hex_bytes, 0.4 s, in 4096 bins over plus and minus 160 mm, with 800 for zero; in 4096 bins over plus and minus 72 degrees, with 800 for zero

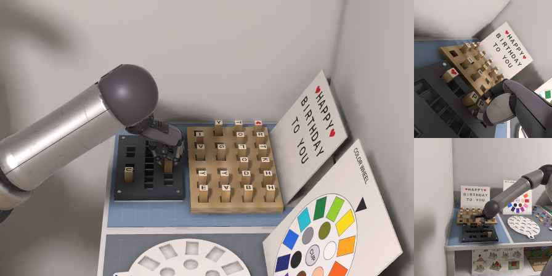R -44 887 1111, 4 100 0, 100 -4 5, 5, tips 13 27 104, 13 52 105, 5 37 56, -8 35 50. Base. Camera 927, 2 60 80, 100 -4 0

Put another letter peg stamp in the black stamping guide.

7FF8007F6800800800EAC7FD7C180B7F384C80D800800800800800800800800800
